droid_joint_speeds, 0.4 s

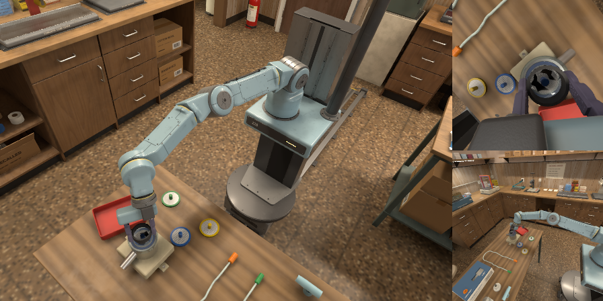R joints 13 79 37 30 -29 73 -87, 830 16 925, 24 44 -87, 88 -48 0, 53. Torso joints 581. Base. Camera 1064 380 1706, -58 -37 -72, -61 79 9

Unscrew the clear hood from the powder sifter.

[-0.04, 0.05, -0.01, -0.14, -0.03, 0.14, -0.13, 0.06, 0.000, -0.001, 0.000, 0.000]
